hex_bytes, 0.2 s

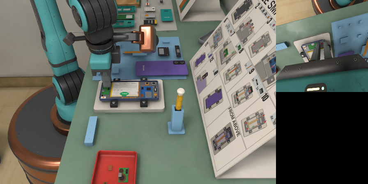R -104 465 582, 0 99 12, 2 -12 99, 12. Camera 1364, -2 66 75, 100 3 0

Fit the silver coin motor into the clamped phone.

80C8177DD8187F37FFE27
